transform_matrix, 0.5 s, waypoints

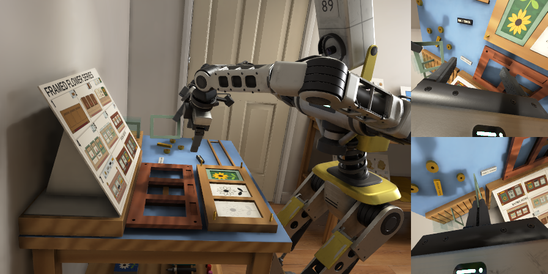R 484 -309 142, 59 17 -79, 13 94 30, 2. L 488 -102 137, -1 -45 -89, 13 89 -44, 95. Base. Camera 783 739 403, -36 -89 -28, -93 34 10
right matrix: -0.798 0.129 0.589 0.484 0.280 0.945 0.172 -0.309 -0.534 0.302 -0.790 0.142; gripper: 0.002
left matrix: -0.991 0.131 -0.007 0.488 0.120 0.887 -0.447 -0.102 -0.052 -0.444 -0.895 0.137; gripper: 0.095
base: 0.000 0.000 0.000

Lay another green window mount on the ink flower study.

right matrix: -0.800 0.046 0.598 0.457 0.408 0.773 0.485 -0.213 -0.440 0.632 -0.637 0.154; gripper: 0.000
left matrix: -0.999 0.039 -0.021 0.528 0.043 0.736 -0.675 -0.127 -0.011 -0.675 -0.737 0.165; gripper: 0.097
